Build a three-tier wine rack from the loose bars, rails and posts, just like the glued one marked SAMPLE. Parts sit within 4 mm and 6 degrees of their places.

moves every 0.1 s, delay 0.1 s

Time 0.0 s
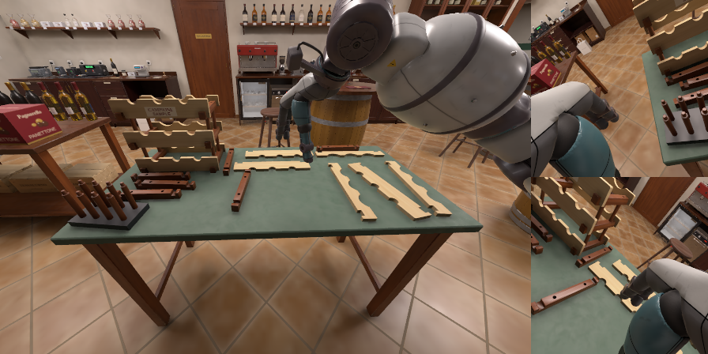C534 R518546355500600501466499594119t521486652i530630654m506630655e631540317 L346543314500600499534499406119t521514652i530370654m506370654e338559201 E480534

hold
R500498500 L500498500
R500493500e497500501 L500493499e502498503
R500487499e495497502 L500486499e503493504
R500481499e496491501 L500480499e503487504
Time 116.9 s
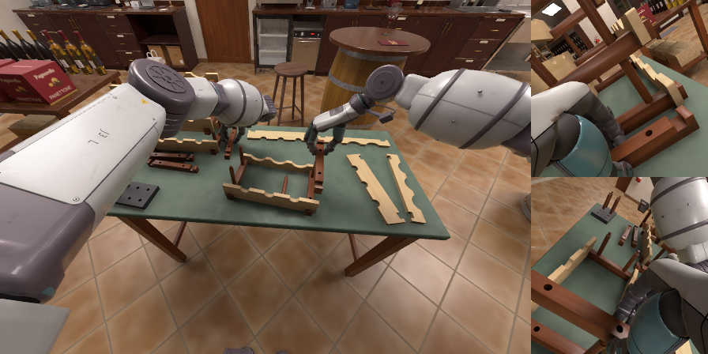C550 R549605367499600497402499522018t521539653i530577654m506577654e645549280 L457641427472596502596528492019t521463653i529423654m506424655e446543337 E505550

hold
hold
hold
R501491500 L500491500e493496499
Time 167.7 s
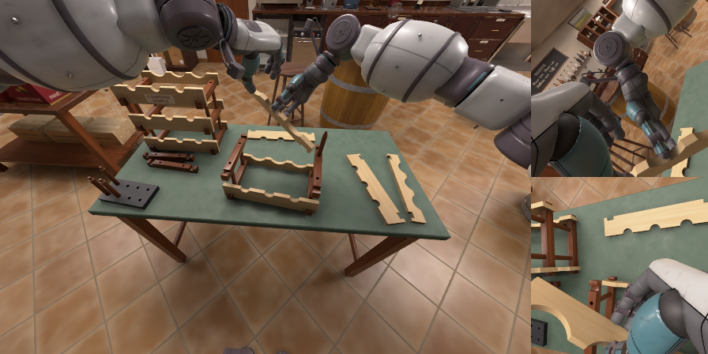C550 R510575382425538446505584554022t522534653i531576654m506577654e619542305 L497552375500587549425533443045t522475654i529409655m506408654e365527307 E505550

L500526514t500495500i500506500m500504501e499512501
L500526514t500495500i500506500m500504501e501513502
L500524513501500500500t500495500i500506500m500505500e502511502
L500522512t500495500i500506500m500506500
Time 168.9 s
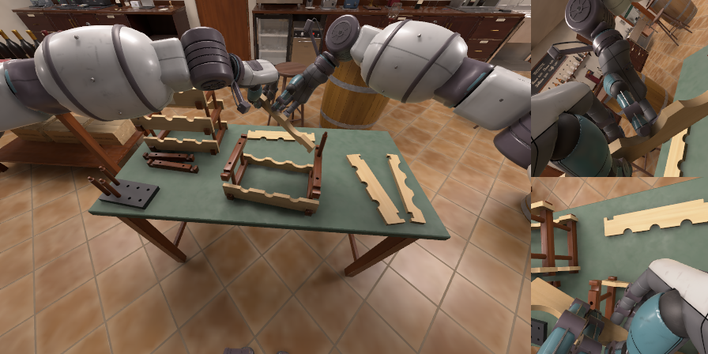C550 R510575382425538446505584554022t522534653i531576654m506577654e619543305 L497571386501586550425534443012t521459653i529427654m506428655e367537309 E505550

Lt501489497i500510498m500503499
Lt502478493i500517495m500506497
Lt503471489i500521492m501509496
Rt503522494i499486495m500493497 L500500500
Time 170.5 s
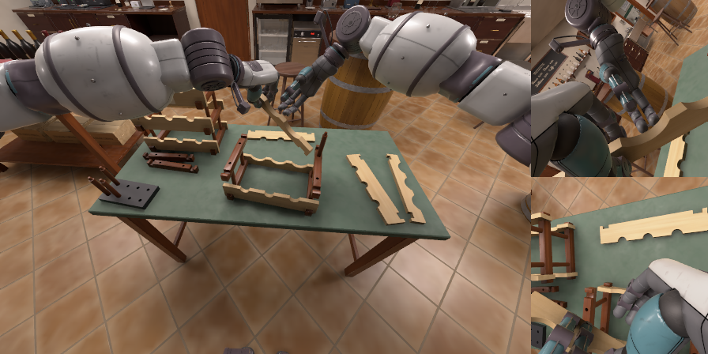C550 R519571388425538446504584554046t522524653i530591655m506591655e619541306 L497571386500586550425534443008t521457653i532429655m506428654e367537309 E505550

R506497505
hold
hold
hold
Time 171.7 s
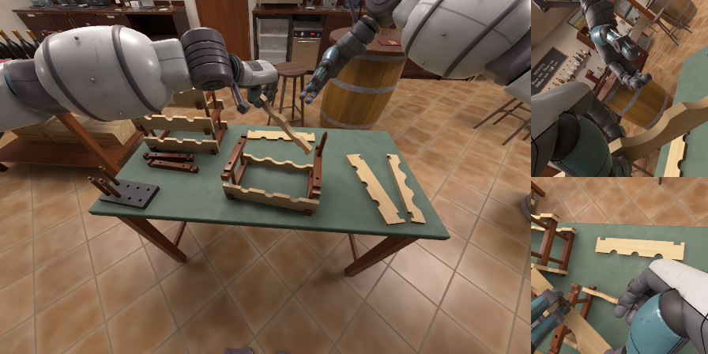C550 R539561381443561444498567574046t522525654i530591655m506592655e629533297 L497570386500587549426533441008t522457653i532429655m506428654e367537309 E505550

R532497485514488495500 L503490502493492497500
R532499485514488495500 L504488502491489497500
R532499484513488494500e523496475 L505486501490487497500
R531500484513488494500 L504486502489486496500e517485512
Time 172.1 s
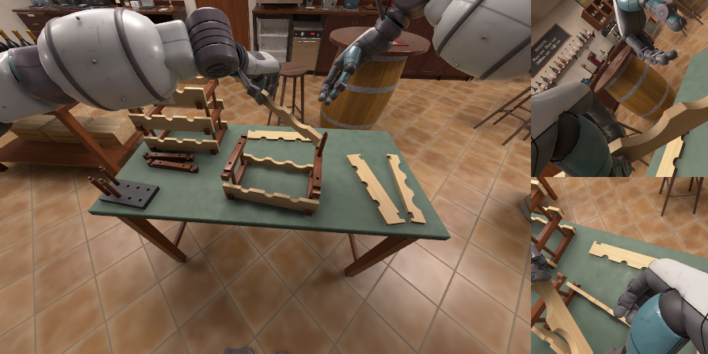C550 R552561375457574449490553584046t522525654i530591655m506592655e639532287 L498566386498592538437529428008t522457653i532429655m506428654e372534313 E505550

R531500484513488495500 L503490502488486496500
R531501484513488495500 L503495503488486496500
R531501484513488495500 L504505503489486496500
R531501484513488495500 L503515503489486497500
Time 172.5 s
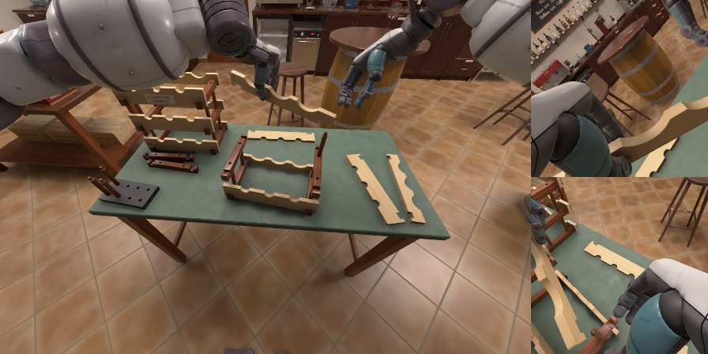C550 R567562368473588460476534591046t522525654i530591655m506592655e649533275 L500566386497598519458517411008t522457653i532429655m506428654e379531318 E505550

R532501483513489495500 L502530503490487497500
R532501483513489495500e520500465 L503542503491488497500e512516508
R531502483513488494500 L502551502493490498500t505472489i497520491m501510495e508520505
R531501483513488494500 L501552501494492498500e506523503
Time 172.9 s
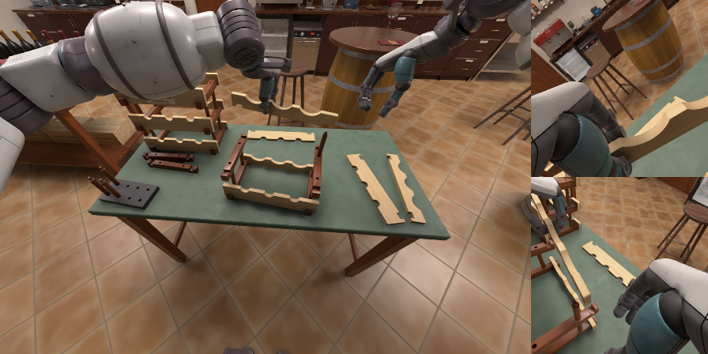C550 R582563361487596475463518591046t522525654i530591655m506592655e657534261 L501584387499600506473506404008t522457653i530429655m506429654e384538321 E505550

R532502483513488495500 L501550500495494498500e505523502
R532501483513489495500 L501544501497496499500e503521501
R530500484512490496500 L500533500i501520492m500508497e502516500
R526500486511490496500 L500522500500499500500e500511499
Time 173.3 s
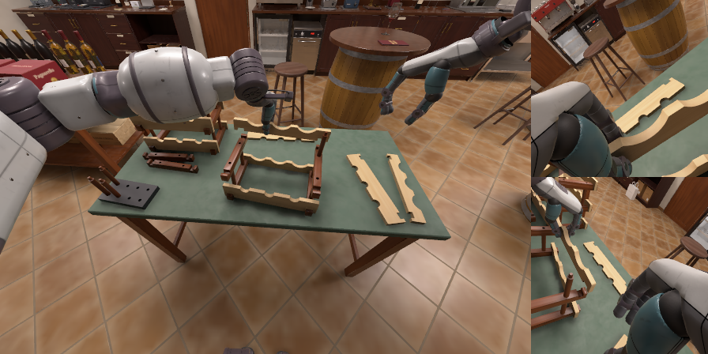C550 R594563355496600491451506587046t522525654i530591655m506592655e664535244 L501600387500600502478502402008t522457653i529429655m506429654e385546321 E505550

R520500489508492497500 L500511500
R514500492505495498500
R507500496
R502500499501499499500 L499500500
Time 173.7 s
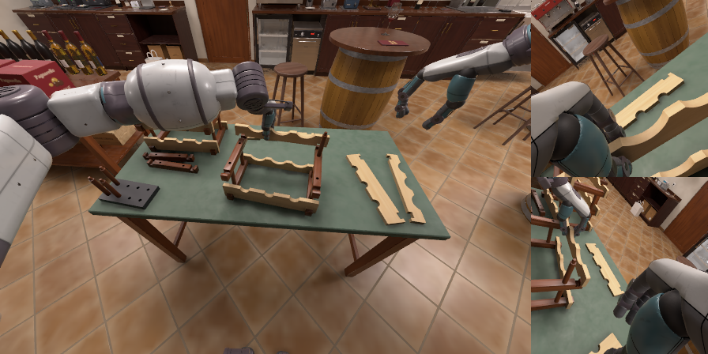C550 R600563352500600500444500583046t522525654i530591655m506592655e666536235 L501603387500600502479502402008t522457653i531429655m506429654e386548322 E505550

hold
hold
L500501500499502499500
L500502500499503499500
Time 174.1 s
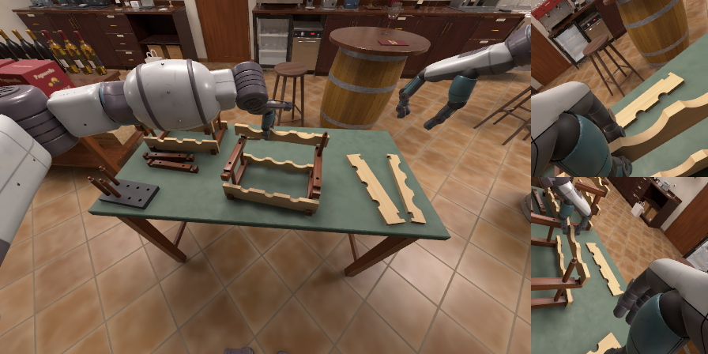C550 R600563352501600500443500582046t522525654i530591655m506592655e666535235 L501603387501600501477501403008t522457653i531429655m506429654e385548321 E505550

L500503500499503499500
L500502500499503498500
hold
hold
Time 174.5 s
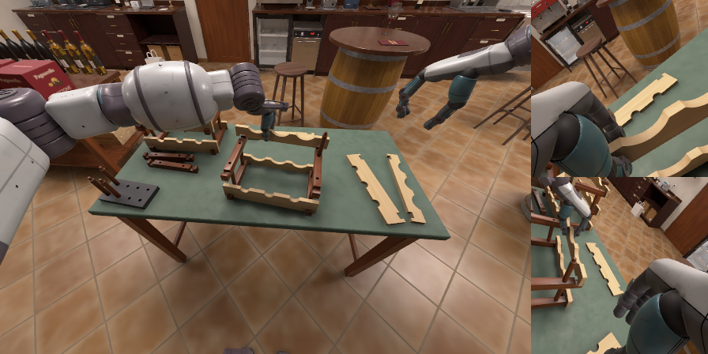C550 R600563352501600500443500582046t522525654i530591655m506592655e666535235 L501604387502600500474501403008t522457653i531429655m506429654e384549320 E505550

R500500500 L500500500
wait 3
L500502500
L501507500
L501511500
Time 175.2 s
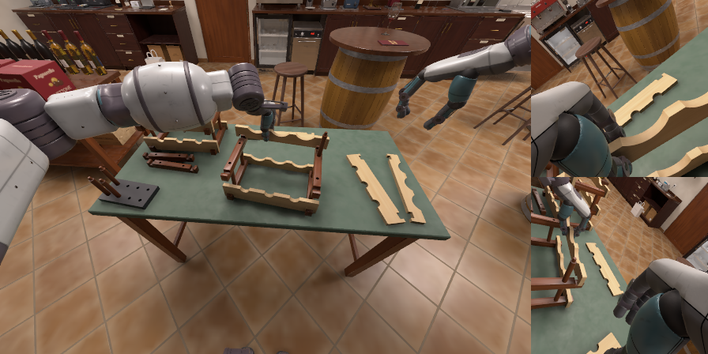C550 R600563352501600500443500582046t522525654i530591655m506592655e666535235 L501605387502600500474501403008t522457653i531429655m506429654e384550320 E505550

L500508500
hold
hold
hold
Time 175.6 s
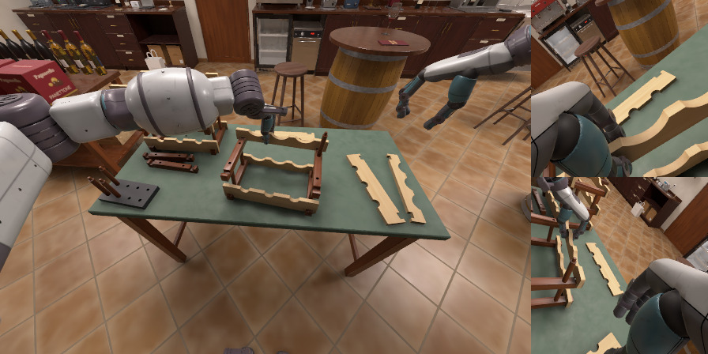C550 R600563352501600500443500582046t522525654i530591655m506592655e666535235 L501608387502600500474501403008t522457653i531429655m506429654e384551320 E505550

L500503500
L500507500
L500509500
L500508500
L500505500
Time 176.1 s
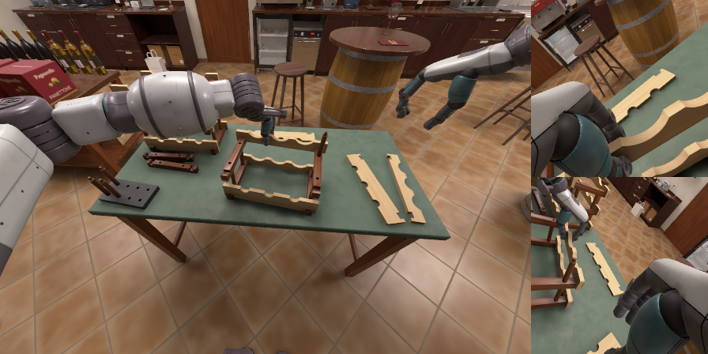C550 R600563352501600500443500582046t522525654i530591655m506592655e666535235 L501611387502600500474501403008t522457653i531429655m506429654e384553320 E505550

hold
hold
L500499500500500501500t503479493i499516494m500507497
Lt501493498i499505498m500502499
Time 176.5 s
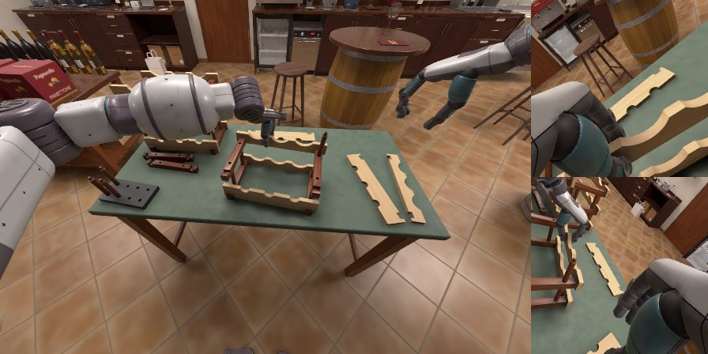C550 R600563352501600500443500582046t522525654i530591655m506592655e666536235 L501611387502600500474501403008t522457653i531429655m506429654e384553320 E505550

L500499500t500501500i500499500m500499500
hold
Li500499500m500499500
L500498500t500500499m500499500
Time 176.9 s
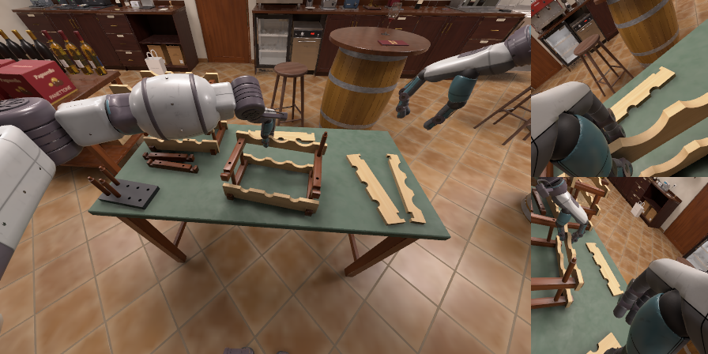C550 R600563352501600500443500582046t522525654i530591655m506592655e666535235 L501611387501600500474501403013t522459653i530426655m506427655e384553320 E505550

L500491500t500502500i500498500m500497500e498493500
L501481502t500507500i500492500m500494500e498488501
L502471508500499499500t500510500i500489499m500491500e503484504
L504467517500498500500t500511500i500489499m500489500
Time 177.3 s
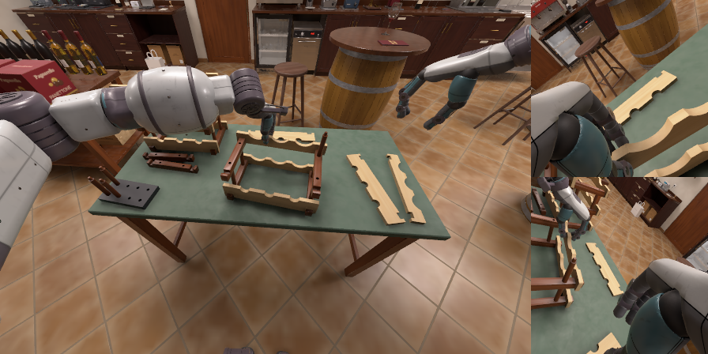C550 R600563352501600500443500582046t522525654i530591655m506592655e666536235 L502604388502600501475501403025t522465653i530420655m506421655e385548321 E505550

L507471532500497500500t500510500i500490500m500489500
L510482545500496501500t500510500i500490500m500489500
L512496551501495501500t500511500i499489500m500489500e532494516
L512509551501495501500t500511500i499489500m500489500
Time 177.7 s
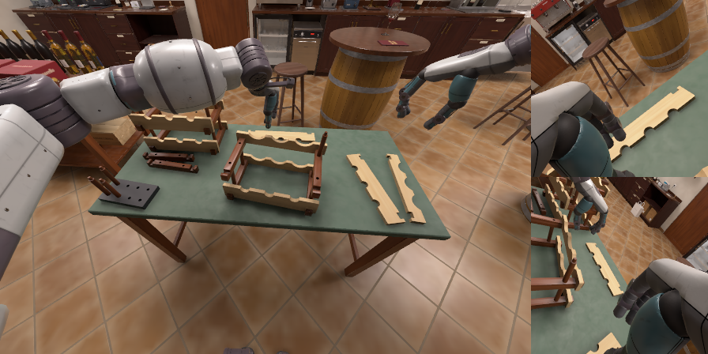C550 R600563352501600500443500582046t522525654i530591655m506592655e666535235 L505595405501600500480501402051t522478653i530406655m506407655e395544327 E505550

L510522548501495500500t500511500i500489500m500489500
L509531544501496500500t500511500i500489500m500489500
L508538540502496500500t500511500i500489500m500489500e532516509
L508541537502496500500t500509500i500492500m500491500
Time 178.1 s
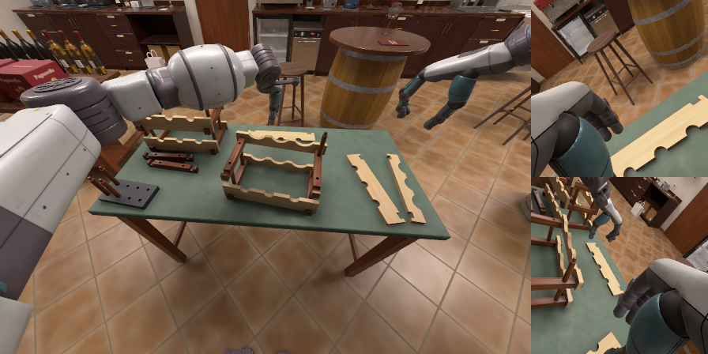C550 R600563352501600500443500582046t522525654i530591655m506592655e666535235 L510607424501600500486500401079t522492653i530392655m506392655e410549332 E505550

L507545532502496501500t500505500i500495500
L507548528502497501500
L505546523502498500500e526521502
L503543517e521519501
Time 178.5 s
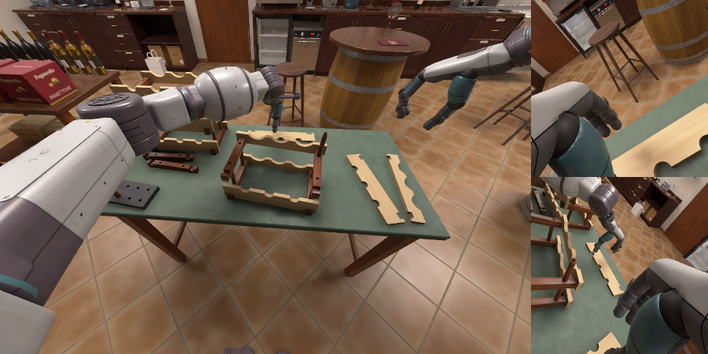C550 R600564352501600500443500582046t522525654i530591655m506592655e666536235 L513626437500600500491500400089t521497653i530387655m506387655e424558333 E505550

L501534509502499500500e514517500
L501526503e507513499
L500513501
L499505500
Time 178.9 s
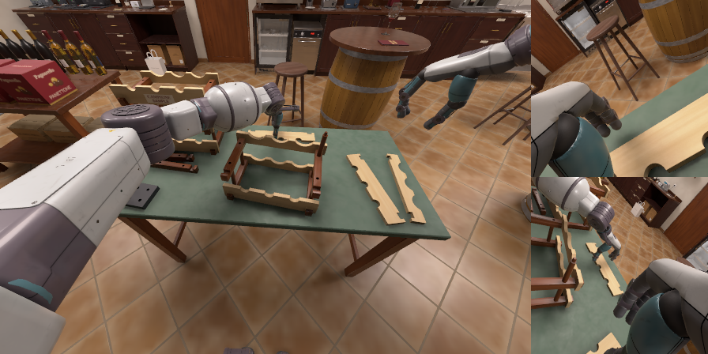C550 R600563352501600500443500582046t522525654i530591655m506592655e666535235 L513636439500600502492502400089t521497653i530387655m506387655e428563333 E505550

L500500500
hold
hold
hold
L500504500t500496500i500503500m500503500
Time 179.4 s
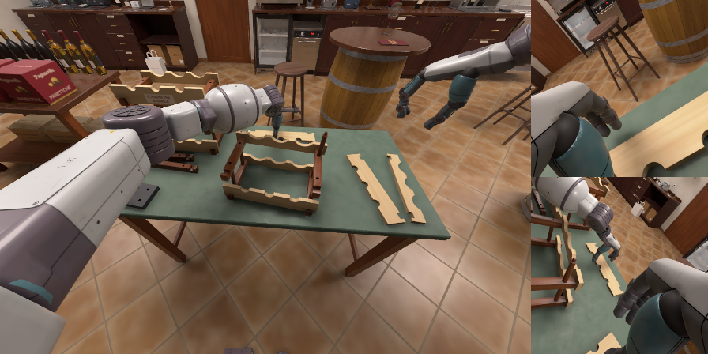C550 R600563352501600500443500582046t522525654i530591655m506592655e666535235 L513637440500600502492502400089t521497653i530387655m506387655e428563333 E505550

L499509500t500494500i500505500m500505500
L499512500t500494500m500505500
L500511500t500495500i500505500m500505500
L501510500t500495500i500505500m500505500
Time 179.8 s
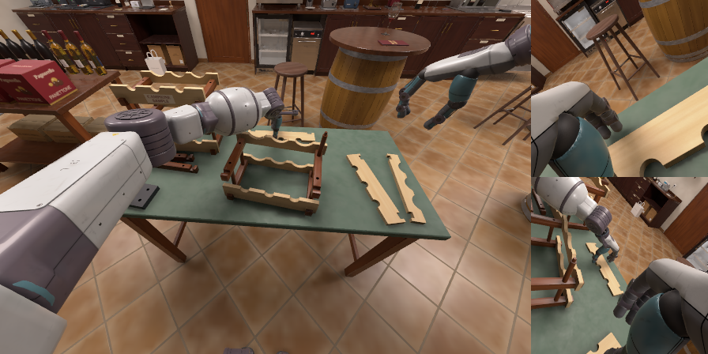C550 R600563352501600500443500582046t522525654i530591655m506592655e666535235 L513641440500600502492502400078t522491653i530393655m506393655e429566333 E505550

L501509500t500496500i500505500m500505500
L500505500t500496500i500505500m500505500
Lt500495500i500505500m500505500
Li500505500m500505500
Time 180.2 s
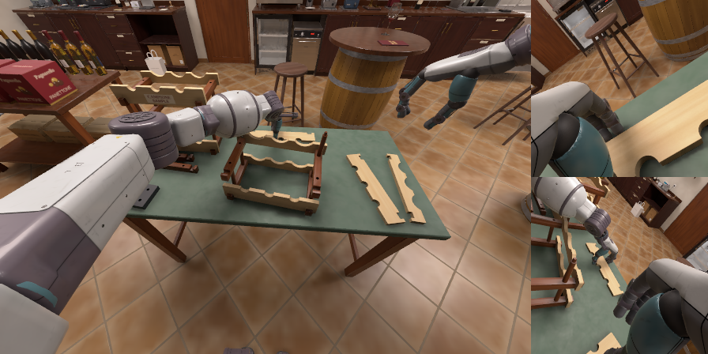C550 R600563352501600500443500582046t522525654i530591655m506592655e666536236 L513642440500600502492502400068t521488653i530399655m506399655e429567333 E505550

Lt500495500i500505500m500505500
Li500505500m500505500
Lt500499500i500501500m500505500
Lt501489499i500505499m500503499
Lt501478498i500512498m500505498
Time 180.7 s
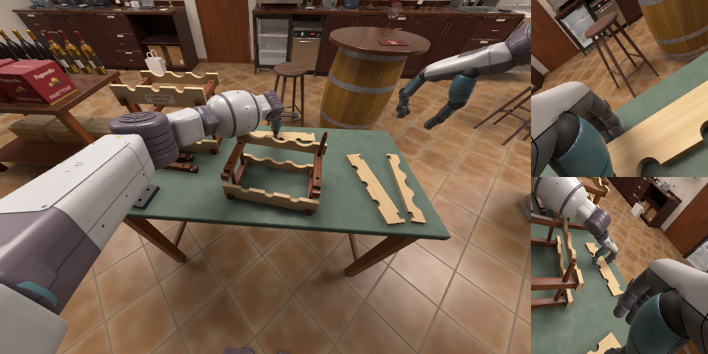C550 R600563352501600500443500582046t522525654i530591655m506592655e666535235 L513642440500600501492501400061t521486653i530405654m506404654e429567333 E505550

L500503500t502468496i500517497m500508498
Lt502470496m500508498
Lt502469495i500519497m500510498
Lm500511498
L500501501
L500493501
L500482500
L500465497499498498500e490482502
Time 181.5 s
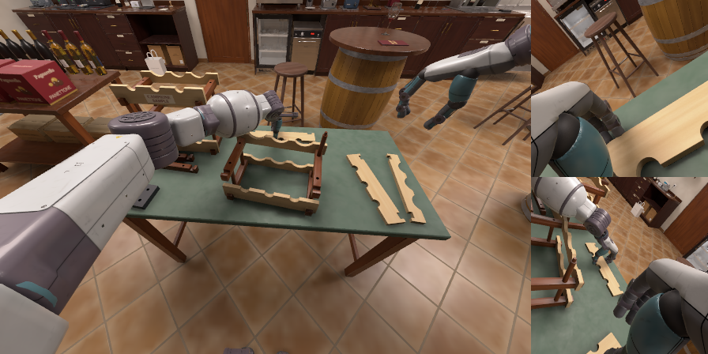C550 R600563352501600500443500582046t522525654i530591655m506592655e666535235 L513639439500600502492502400060t521485653i530405655m506404655e428565332 E505550

L500454492497495495500e486478502
L500448487494493492500e483478501
L501448483492491490500e482481500
L500447482492490489500e481481500
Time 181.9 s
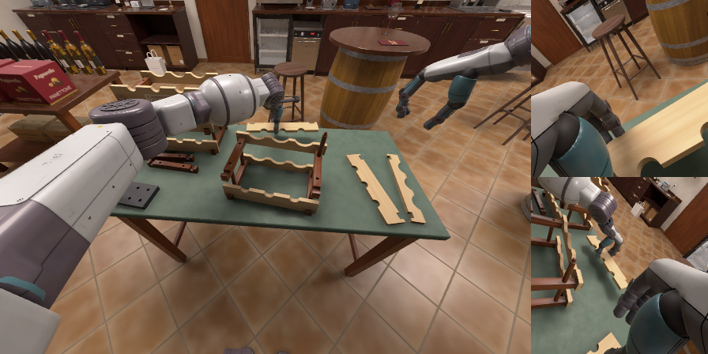C550 R600563352501600500443500582046t522525654i530591655m506592655e666536235 L514622435508600497499497400060t521485653i530405655m506404655e421557334 E505550

R499500501 L501447481491489488500e483484499
R493499504502498501500 L501449479490488487500e483485498
R485498508504495501500 L501451478490488487500e485486498
R475497512507492501500 L500456478490489487500e484488497
